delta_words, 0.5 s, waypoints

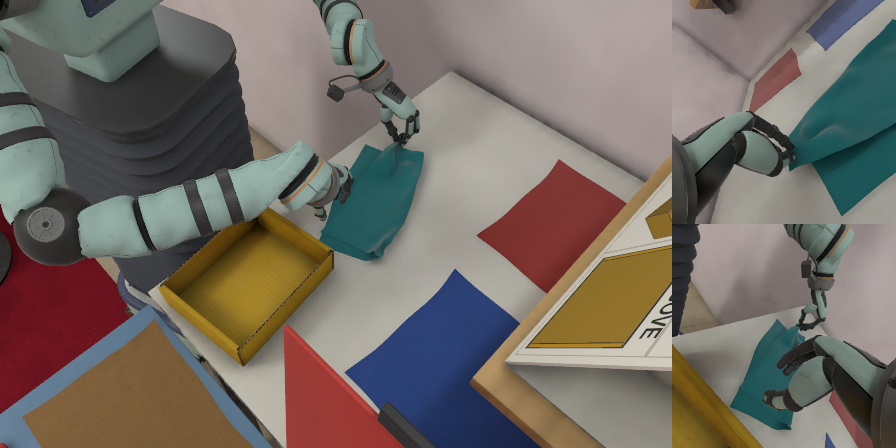R -17 694 534, -1 100 0, 52 1 85, 33, tips 13 16 104, 18 63 106, 3 62 106. L 110 736 728, 3 100 -2, -89 4 45, 0, tips 14 -37 102, 18 -49 105, 1 -43 104. Base. Camera 780, -1 81 58, 100 1 0

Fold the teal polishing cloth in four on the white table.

R right 0 close 1t500500500i500500500m500500500 L right 2 up 30 near 11 tipaway 0t504470481i498527485m503510494 B500500500
